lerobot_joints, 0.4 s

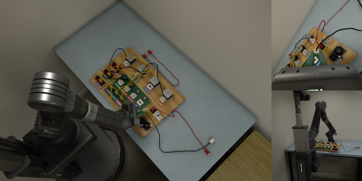R joints 46 30 116 101 28 -87, 423 -213 115, 73 -9 -68, -55 -66 -51, 16. Torso joints 431. Base. Camera 230 -498 1237, 20 32 -93, 74 -67 -7
{"j1.pos": 46.3, "j2.pos": 29.8, "j3.pos": 116.1, "j4.pos": 100.6, "j5.pos": 28.3, "j6.pos": -87.5, "grip.pos": 14, "t1.pos": 431.5, "forward.pos": 0.0, "left.pos": 0.0, "turn_left.pos": 0.0}

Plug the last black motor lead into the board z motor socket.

{"j1.pos": 40.4, "j2.pos": 32.4, "j3.pos": 117.4, "j4.pos": 106.9, "j5.pos": 27.1, "j6.pos": -117.8, "grip.pos": 0, "t1.pos": 431.4, "forward.pos": 0.1, "left.pos": 0.0, "turn_left.pos": 0.0}
